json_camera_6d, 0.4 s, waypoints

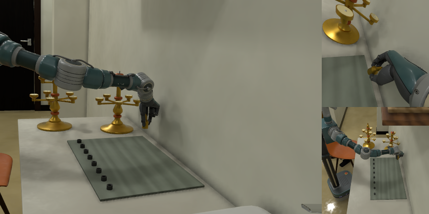R -69 71 1560, -7 98 21, 30 -18 94, 21, tips 15 28 124, 24 64 125, 6 64 125, -10 41 57, -21 41 52. Base. Camera 495, 7 -98 -20
{"arm": {"position": [-0.069, 0.071, 1.560], "rotation": [-0.951, -0.129, 0.283, 0.303, -0.180, 0.936], "gripper": 0.021, "thumb": [0.015, 0.028, 0.124], "index": [0.024, 0.064, 0.125], "middle": [0.006, 0.064, 0.125], "ring": [-0.010, 0.041, 0.057], "little": [-0.021, 0.041, 0.052]}, "base": [0.000, 0.000, 0.000]}

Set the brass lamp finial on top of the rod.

{"arm": {"position": [-0.067, 0.032, 1.551], "rotation": [-0.950, -0.128, 0.285, 0.305, -0.181, 0.935], "gripper": 0.007, "thumb": [0.017, 0.045, 0.120], "index": [0.023, 0.055, 0.122], "middle": [0.006, 0.055, 0.122], "ring": [-0.010, 0.041, 0.057], "little": [-0.021, 0.042, 0.051]}, "base": [0.000, 0.000, 0.000]}
